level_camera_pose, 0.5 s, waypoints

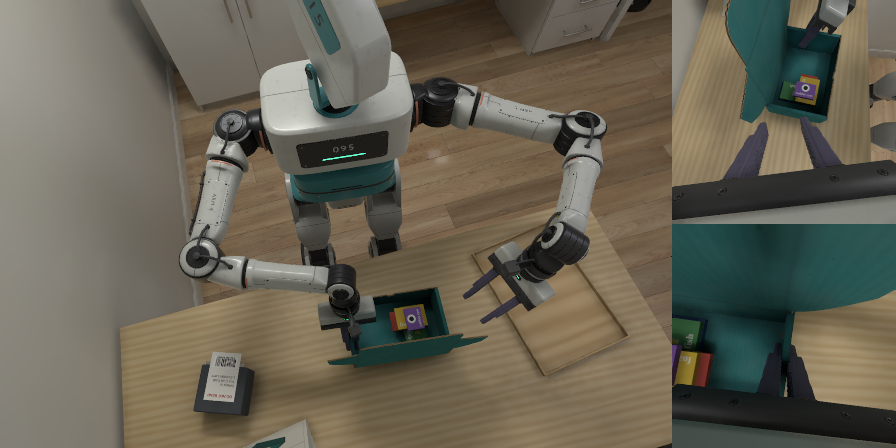R -42 1116 190, 4 94 -34, -99 -1 -14, 9. L 249 964 244, -42 88 -20, -48 -3 87, 53. Base. Camera 1174, -7 90 43, 100 7 0
R490779298504594466401499486009 L562741311458588480452497587053 B500500500

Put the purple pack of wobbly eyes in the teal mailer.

R474780293505594466401500486000 L554740292448585492484500599053
